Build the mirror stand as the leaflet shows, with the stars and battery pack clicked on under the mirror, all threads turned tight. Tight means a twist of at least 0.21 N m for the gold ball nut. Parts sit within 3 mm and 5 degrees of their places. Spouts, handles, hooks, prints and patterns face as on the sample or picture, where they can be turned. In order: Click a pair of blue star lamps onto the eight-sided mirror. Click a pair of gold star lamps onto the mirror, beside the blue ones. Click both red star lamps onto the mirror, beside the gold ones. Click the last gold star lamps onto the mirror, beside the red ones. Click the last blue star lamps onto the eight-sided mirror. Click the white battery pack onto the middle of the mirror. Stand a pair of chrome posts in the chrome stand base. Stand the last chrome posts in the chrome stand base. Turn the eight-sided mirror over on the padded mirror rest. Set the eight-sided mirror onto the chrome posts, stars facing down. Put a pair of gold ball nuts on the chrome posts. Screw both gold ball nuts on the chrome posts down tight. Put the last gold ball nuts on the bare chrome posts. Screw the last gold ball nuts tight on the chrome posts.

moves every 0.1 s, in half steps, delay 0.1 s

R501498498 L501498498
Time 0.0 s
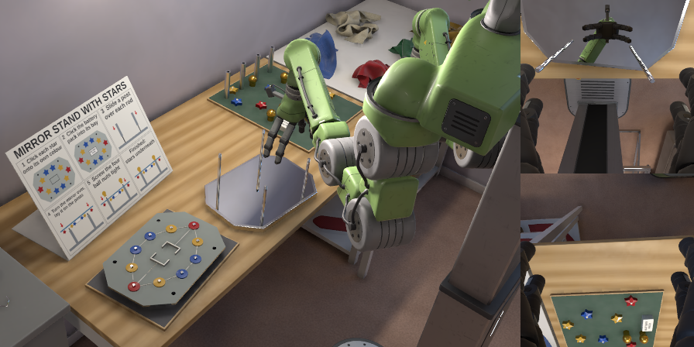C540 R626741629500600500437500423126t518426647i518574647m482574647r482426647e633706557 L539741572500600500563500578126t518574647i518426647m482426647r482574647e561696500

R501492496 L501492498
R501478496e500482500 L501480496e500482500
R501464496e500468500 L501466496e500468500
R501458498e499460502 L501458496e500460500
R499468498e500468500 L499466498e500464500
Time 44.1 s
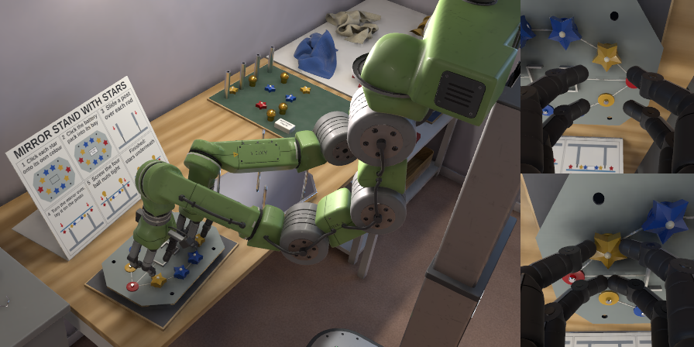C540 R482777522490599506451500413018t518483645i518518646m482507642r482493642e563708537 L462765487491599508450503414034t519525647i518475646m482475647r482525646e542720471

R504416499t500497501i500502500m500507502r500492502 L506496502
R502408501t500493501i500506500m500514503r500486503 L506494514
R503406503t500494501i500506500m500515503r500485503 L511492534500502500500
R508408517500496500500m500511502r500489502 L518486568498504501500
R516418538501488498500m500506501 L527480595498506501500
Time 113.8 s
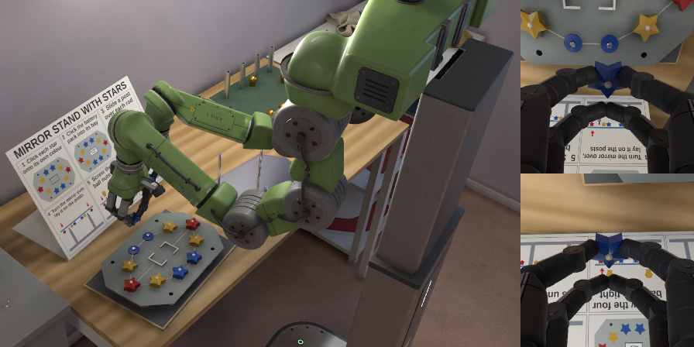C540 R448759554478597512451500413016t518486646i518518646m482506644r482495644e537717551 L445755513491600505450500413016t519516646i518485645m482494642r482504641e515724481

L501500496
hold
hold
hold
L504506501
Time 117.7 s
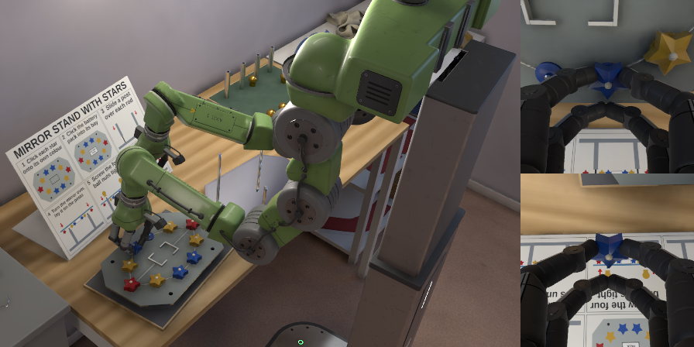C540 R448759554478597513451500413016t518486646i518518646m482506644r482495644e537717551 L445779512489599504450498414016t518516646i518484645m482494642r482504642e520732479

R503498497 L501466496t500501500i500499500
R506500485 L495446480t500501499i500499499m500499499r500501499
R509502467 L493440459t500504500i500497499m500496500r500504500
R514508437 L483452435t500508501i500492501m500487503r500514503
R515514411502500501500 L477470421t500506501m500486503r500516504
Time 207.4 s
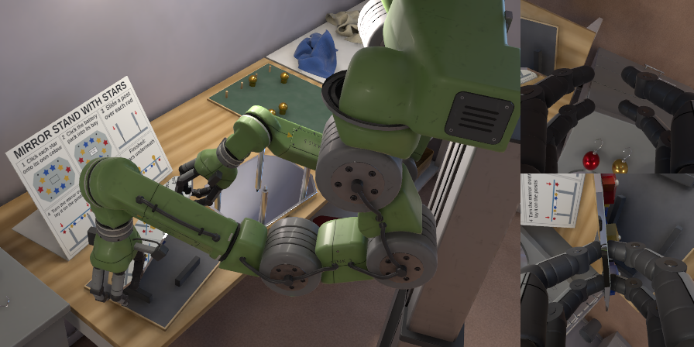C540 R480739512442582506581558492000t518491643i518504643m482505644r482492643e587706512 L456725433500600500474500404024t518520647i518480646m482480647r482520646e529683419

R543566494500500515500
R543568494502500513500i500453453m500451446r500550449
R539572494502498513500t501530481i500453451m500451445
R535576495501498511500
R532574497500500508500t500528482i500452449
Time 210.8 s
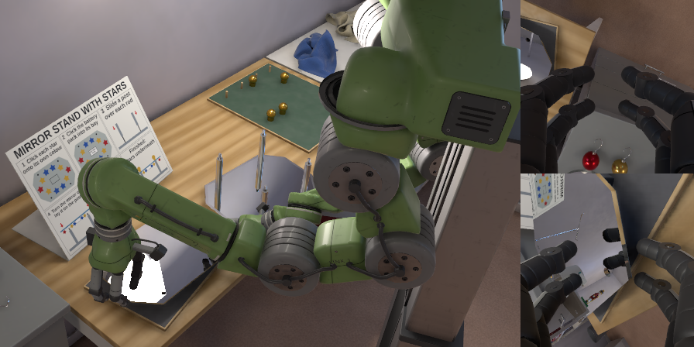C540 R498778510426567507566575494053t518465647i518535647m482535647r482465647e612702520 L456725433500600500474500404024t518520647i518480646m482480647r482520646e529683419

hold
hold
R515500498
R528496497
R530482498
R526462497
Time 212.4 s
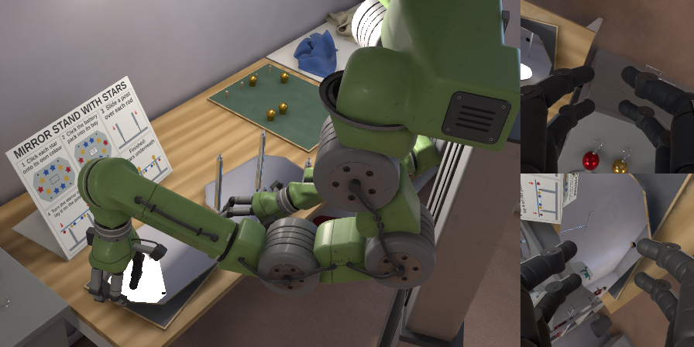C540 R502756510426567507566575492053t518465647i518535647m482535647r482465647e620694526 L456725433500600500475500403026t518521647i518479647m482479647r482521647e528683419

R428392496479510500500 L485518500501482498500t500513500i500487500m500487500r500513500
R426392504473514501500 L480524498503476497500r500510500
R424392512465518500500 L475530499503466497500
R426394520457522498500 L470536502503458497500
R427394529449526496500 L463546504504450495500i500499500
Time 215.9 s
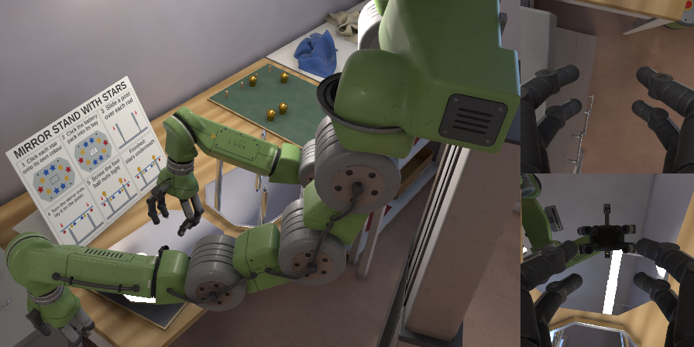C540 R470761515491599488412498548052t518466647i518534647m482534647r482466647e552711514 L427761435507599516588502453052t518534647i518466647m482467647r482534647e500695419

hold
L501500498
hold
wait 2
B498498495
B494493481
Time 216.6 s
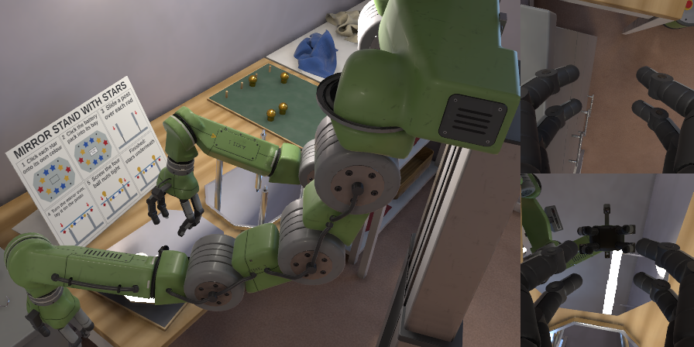C540 R470761515491599487412498547052t518466647i518534647m482534647r482466647e552711514 L427762434507599516588502453052t518534647i518466647m482467647r482534647e500694419

B487487463
B482483449
B481481445
B483483451
B488488465
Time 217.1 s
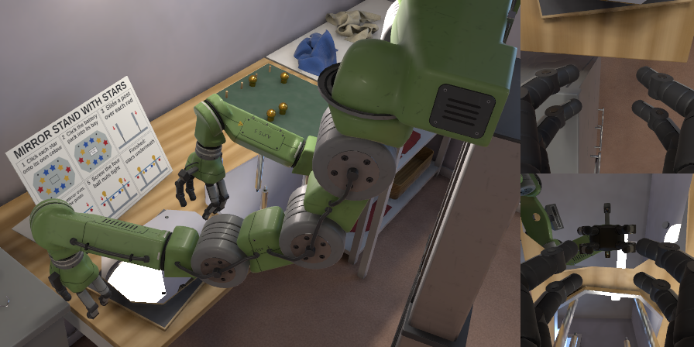C540 R488761533490599489419498559052t518466647i518534647m482534647r482466647e569711521 L433762460509599515581502441052t518534647i518466647m482467647r482534647e504695435

B494495484
hold
hold
hold
hold
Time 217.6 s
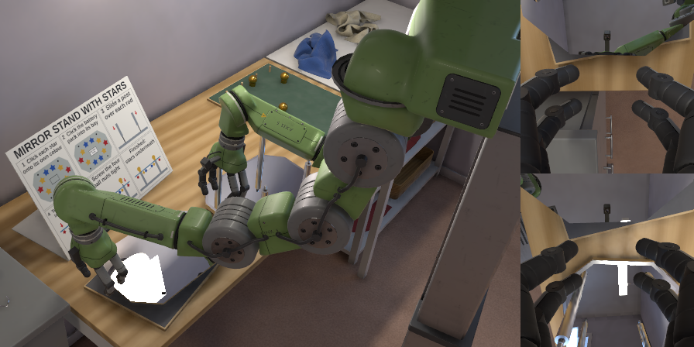C540 R496761541489599490423498564052t518466647i518534647m482534647r482466647e576711524 L438762470510599514577502436052t518534647i518466647m482467647r482534647e506694442

hold
hold
hold
hold
hold
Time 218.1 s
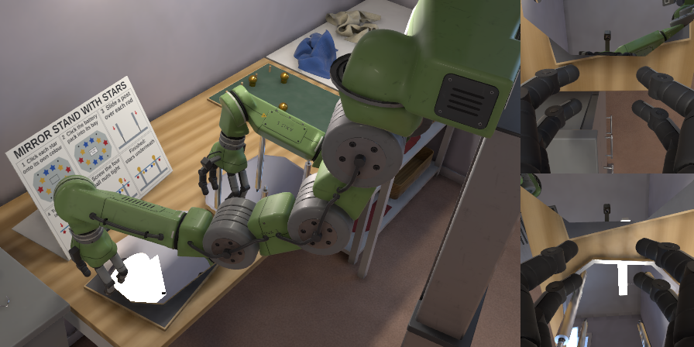C540 R497761541489599489423498564052t518466647i518534647m482534647r482466647e576711524 L438761471509599514577502436052t518534647i518466647m482467647r482534647e506694442

hold
hold
R504496501e498508501 Le500508500
Re495518503 L504494501e500514500
Re493524502 Le498520501
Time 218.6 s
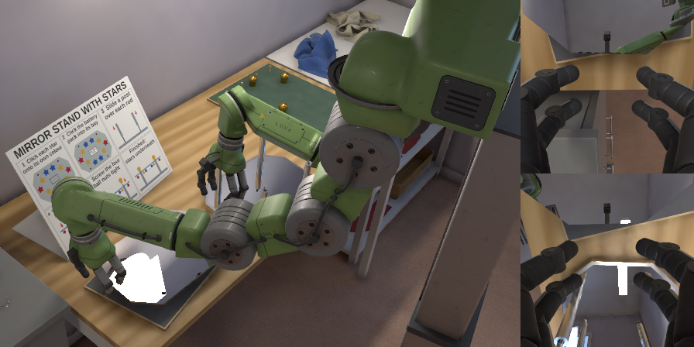C540 R496761541489599490423498564052t518466647i518534647m482534647r482466647e576712524 L438762471509599514577502436052t518534647i518466647m482467647r482534647e506695442

Re491526504 Le498522501
R501498498e491528504 Le498524501
Re491530504 Le498524501
Re489528503 Le496524501
Re489526503 L504498499e496522501
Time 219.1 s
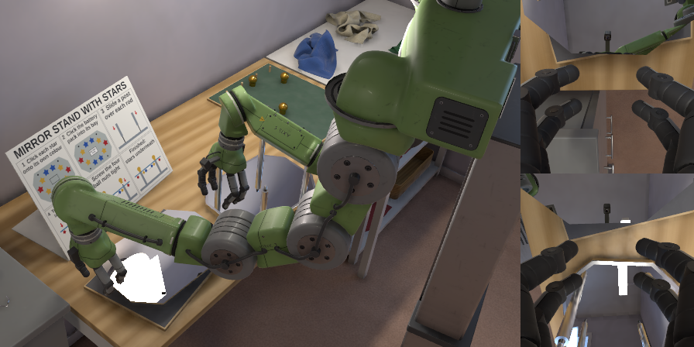C540 R496761541489599490423498564052t518466647i518534647m482534647r482466647e575719524 L438762471509599514577502436052t518534647i518466647m482467647r482534647e507701442

Re488524505 Le495520503
Re488522505 Le493518502
Re488520505 Le493516502
Re491518504 Le493514502
R502500501e491514504 Le493512502
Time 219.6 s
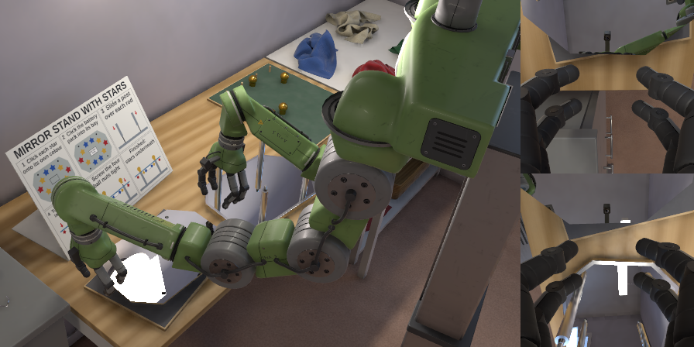C540 R496761541489599489423498564052t518466647i518534647m482534647r482466647e572726525 L438762471509599514577502436052t518534647i518466647m482467647r482534647e506707442

Re493512504 Le495510503
Re493510502 Le495508503
Re493508502 L502500501e495506503
Re493508502 Le495506503
R502500499e495508503 Le496506501
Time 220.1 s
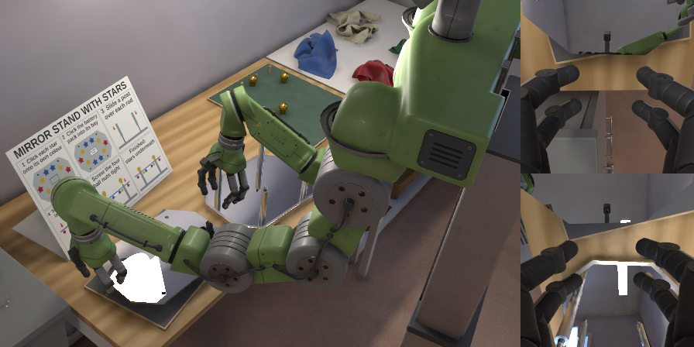C540 R497761541489599489423498564052t518466647i518534647m482534647r482466647e571729525 L438762471510599514577502436052t518534647i518466647m482467647r482534647e506710442

Re495506503 Le496504501
Re495504503 Le496504501
hold
hold
Re498500501 Le498500501
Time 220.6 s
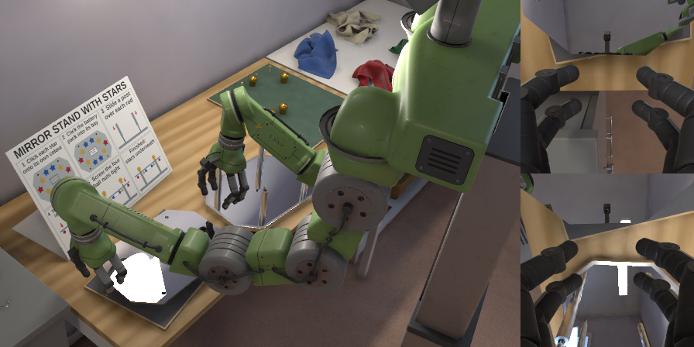C540 R497761541489599489423498564052t518466647i518534647m482534647r482466647e571731526 L438762471510599514577502436052t518534647i518466647m482467647r482534647e506712442

hold
hold
R500508500e493514502 L501508498e498514501
R498520499 L501520498
R496524499 L501524498
R496520499 L498520499
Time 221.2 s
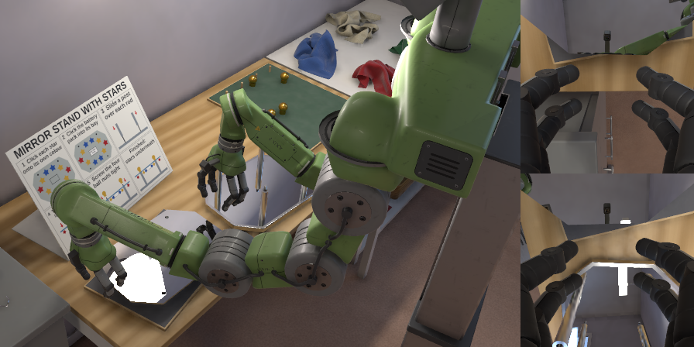C540 R496763541489599489423498564052t518466647i518534647m482534647r482466647e570733526 L438764471510599514577502436052t518534647i518466647m482467647r482534647e505714442

R500514500 L502514499
hold
hold
hold
hold
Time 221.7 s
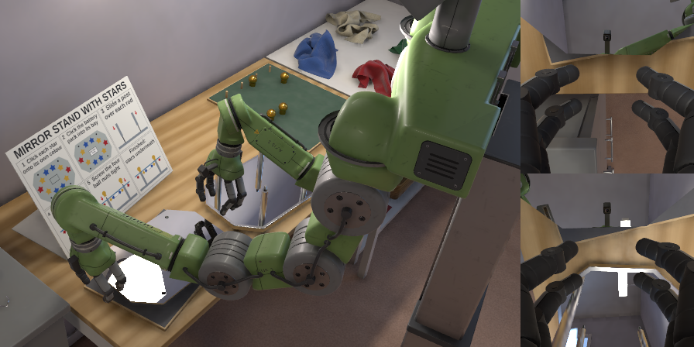C540 R495766541489599490423498564052t518466647i518534647m482534647r482466647e571733525 L437767471510599514577502436052t518534647i518466647m482467647r482534647e506715442

hold
R502506499 L502506501
R502514499 L502514501
R501526498 L502526501
R501532498 L504534501500498500500
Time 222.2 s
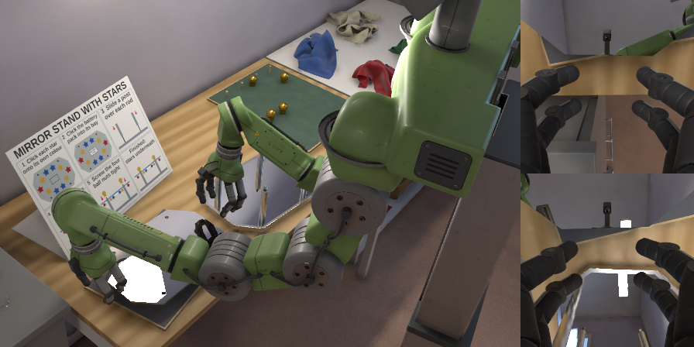C540 R495769541489599489423498564052t518466647i518534647m482534647r482466647e571734525 L437769471510599514577502436052t518534647i518466647m482467647r482534647e506715442

R501534498500498500500 L504534501
R501530498 L502530501
R502528499 L502526501499500502500
R502524501 L504524499
R502520501 L504520501
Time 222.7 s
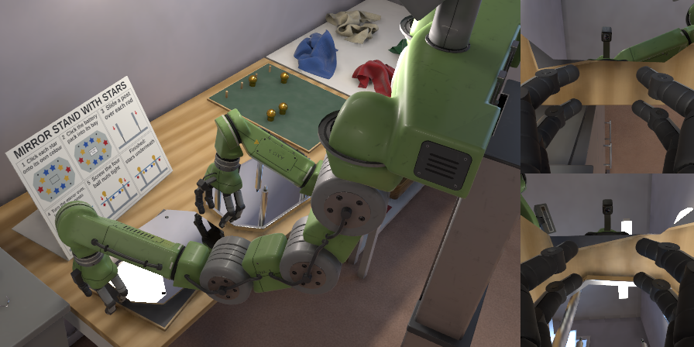C540 R495777540490599489423499563052t518466647i518534647m482534647r482466647e573735524 L438778471509599514577501437052t518534647i518466647m482467647r482534647e506718442

R502514501 L502516501
R501508498 L502508501
R499502496 L505502504
R498500493 L507498506
R496498493 L509496507
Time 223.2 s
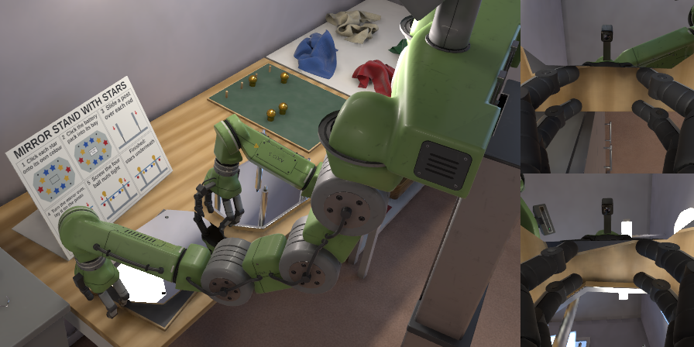C540 R495780540489599489423498563052t518466647i518534647m482534647r482466647e574735524 L438781472509599514577502437052t518534647i518466647m482467647r482534647e507719442

R496498493 L509498507
R496498493 L509500507
R494498490 L510500507
R494498490t501500500 L510500509
L510500509
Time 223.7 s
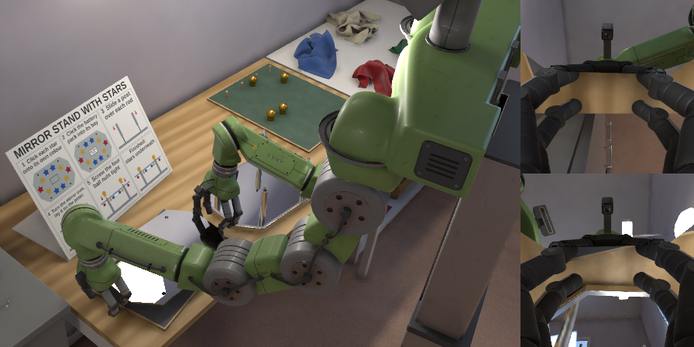C540 R494780539489599490423498564051t518466647i518534646m482534647r482466647e573735524 L439781472508599513577502437052t518534647i518467647m482467647r482534647e508720442

Li500499500
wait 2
R494488490t502500500 L512490510t501500499
R494478490 L512480510t502500499
R494460490498498501500 L510462509i500499500
R496444491 L512448510t502500500
R496434491 L512438510501502498500
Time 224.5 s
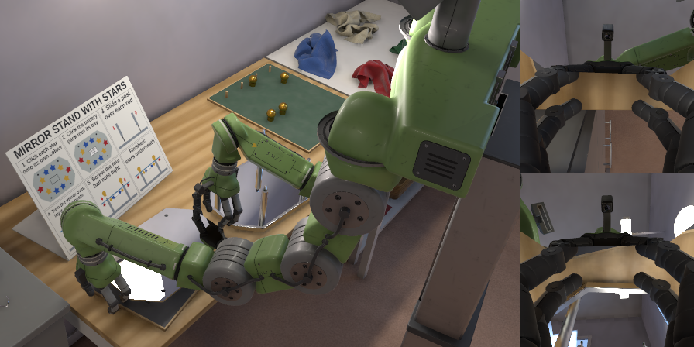C540 R494777539490599490423499564052t518466647i518534647m482534647r482466647e572735524 L439778472508599513578502437052t518534646i518466647m482467647r482534647e508719442

R496432491498500501500t501501500 L511434512
R496434491 L511438512
R496440493 L511444512
R494444492 L509446511t502500501
R496444491 L509444511499500498500
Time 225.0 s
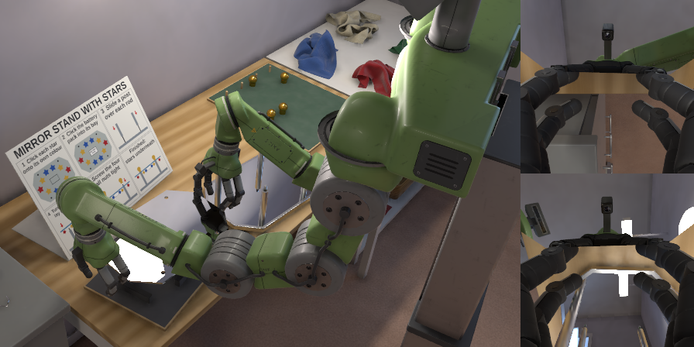C540 R494762539489599489423499564051t518466647i518534647m482534647r482466647e568732526 L439762472508599513577502437052t518534646i518466647m482467647r482534647e507714443

R500442492t502500500 L515444515
R509442505496500501500 L524446526
R522446519 L534450541t501500500
R535462537 L545466561501502496500
R544480550 L556484574
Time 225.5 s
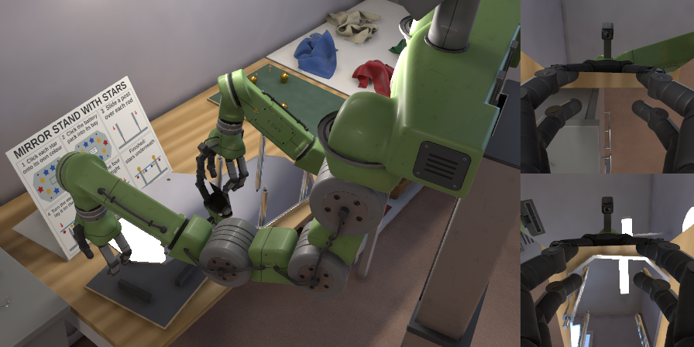C540 R496750542490599488423500564052t518466647i518534647m482534647r482466647e569720526 L441749475509599511577501437052t519534647i518466647m482467647r482534647e506708444

R548492557 L561494580502502499500t501500499
R550494558500502500500 L563496580
R550494558i500499500 L563496580
R549494555 L561494580502502499500t502501500
R548492557498500501500t501500500 L563496578
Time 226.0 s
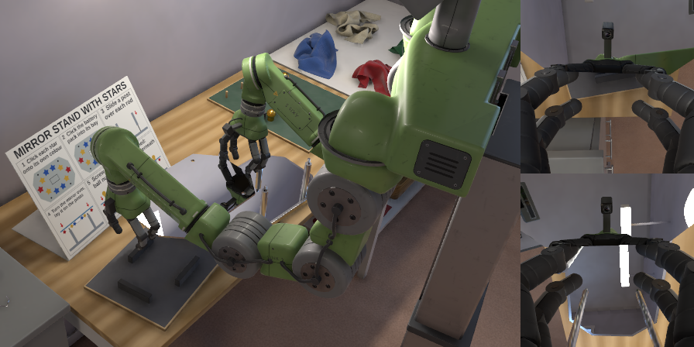C540 R510748559490599488424500565052t519466647i518534647m482534647r482466647e577716529 L454748493509599511576500436052t518533646i518466647m482467647r482534647e512710451

R550494558 L563496578503502497500
R550494558 L563494580
R549496555500502500500 L561494580
R549494555 L563494578502502499500
R549494555 L564494576
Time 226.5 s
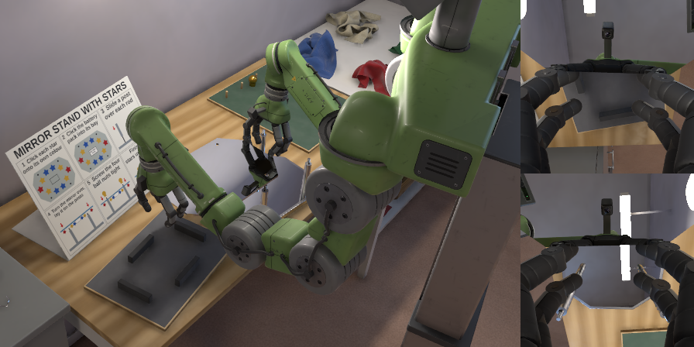C540 R524748577490599488425501566051t519466647i518534647m482534647r482466647e581713532 L467748512510599510576500435052t519534647i518466647m482467647r482534647e516712458

R549494555499500502500 L564492576
R549494555499502502500 L561492578502502499500
R549496555 L561494578
R549496553 L562494576503502497500t501500500
R549496553499502502500 L564492576505502497500
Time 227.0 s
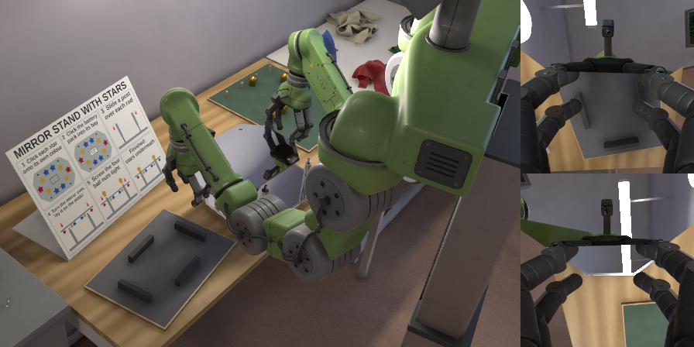C540 R540748597490599488426501567051t518466647i518534647m482534647r482466647e582709540 L482748533510599510574499433052t519534647i518466647m482467647r482534647e520713470

R547494553 L562490574504502499500
R541494545 L556490566502502499500i500499501
R532494534 L549492555
R519496520500500500500 L537492539
R509496507 L526490524
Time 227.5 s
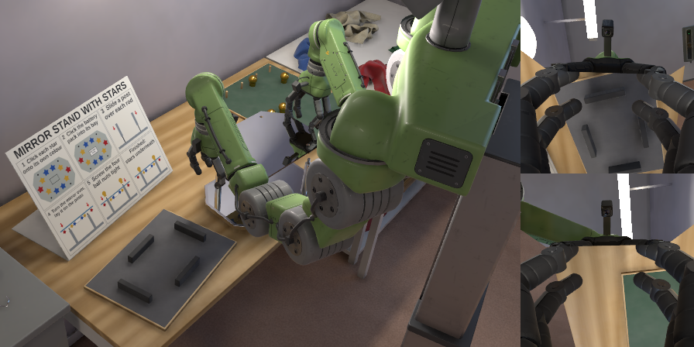C540 R552748610489599488427501568051t519466647i518534647m482534647r482466647e584707548 L492748548510599510573499432052t518534647i518466647m482467647r482534647e522711478

R501494498501500502500t501499499i500498499 L519490514i500499500
hold
Lt502499500i500499499
Rt501500500
hold
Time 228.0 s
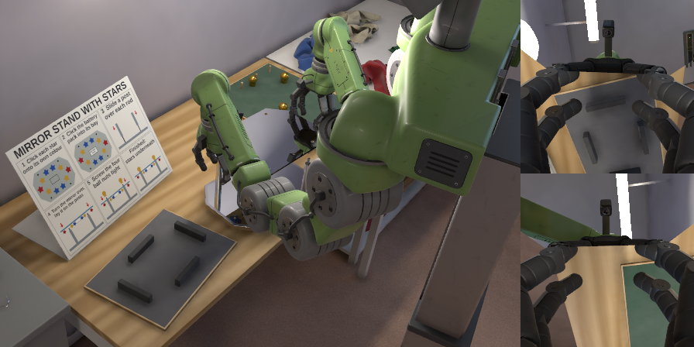C540 R554748613490599489428500569051t518466646i518533646m482534647r482466647e584707549 L494748550510599510573500432052t518534647i518466647m482467647r482534647e523711479

R491498489 L511492505502500499500
R491508487t501500501 L509502505
R491518487i500500501 L510512503i500499500
R491528487497498503500e499512496 L510520503500500500500
R491532487e500506494 L509524505
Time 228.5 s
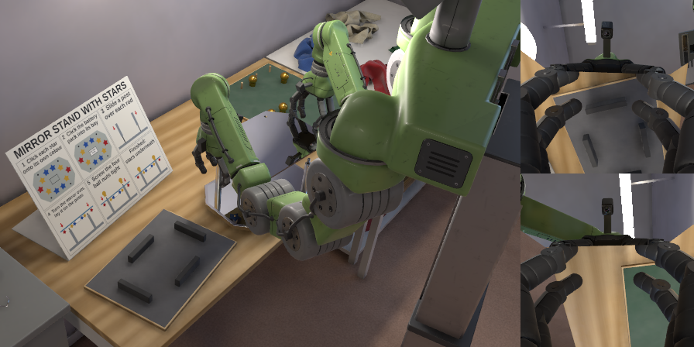C540 R554751613490599489428500569052t518466647i518534647m482534647r482466647e584709549 L494751550510599510573500432052t518534647i518466646m482467647r482534647e523712479

R491532487i500499500e500510494 L509526505e501504504
R491526487e499512496 L511520505e505504497
R491520489 L511514505e504504499
R491518487 L512512503
R491508487
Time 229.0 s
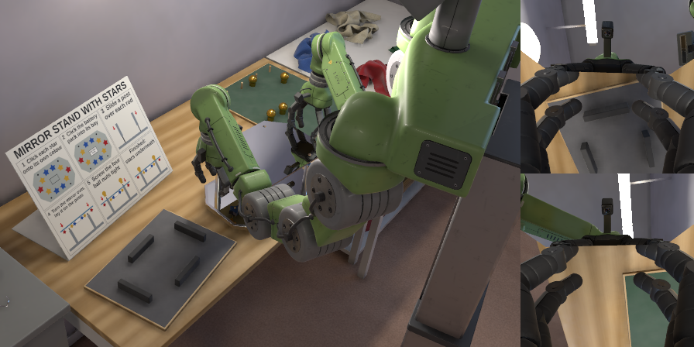C540 R554760613489599488428500569052t518466647i518534647m482534647r482466647e585712548 L494759550510599510573500431052t518534647i518466646m482467647r482534647e524715477

Ri500499499 L509496505
hold
Rt501500499 L511492505
hold
hold
R491500489 L511494505
